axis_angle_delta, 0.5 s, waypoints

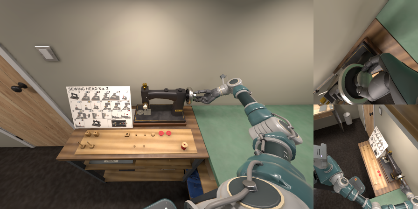R 549 -465 215, 35 94 0, 21 -8 -97, 38, tips 16 19 124, 24 71 125, 7 73 125, -10 41 57, -21 40 51. Base. Head -21 44. Camera 129 -35 654, 68 -25 -69, -35 -94 0

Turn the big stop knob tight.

position: 0.0 0.1 0.0; rotation: -0.13 -0.98 0.17 1.9; gripper: 4.4; thumb: 0.0 -0.3 0.0; index: 0.1 0.3 0.0; middle: 0.0 0.5 0.0; ring: 0.0 -0.1 0.0; little: 0.0 0.0 0.1
